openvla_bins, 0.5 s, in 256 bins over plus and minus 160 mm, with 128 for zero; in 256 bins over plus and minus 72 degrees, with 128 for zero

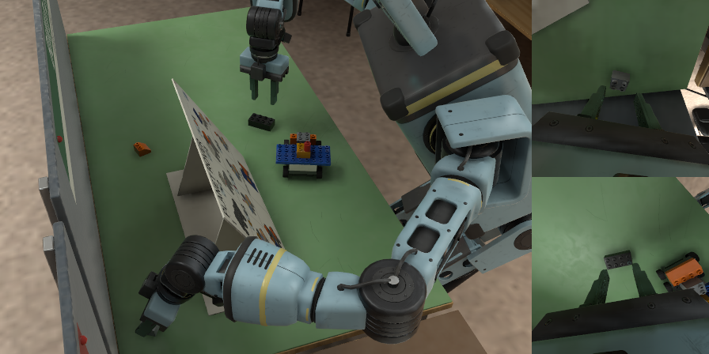R -4 -204 1515, 0 73 69, 91 28 -30, 41. L -213 254 1088, -47 56 68, -24 67 -71, 50. Base. Camera 981, 1 -73 -69

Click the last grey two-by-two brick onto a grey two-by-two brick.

128 128 128 128 128 128 96 128 138 142 128 128 128 117 128 128 128
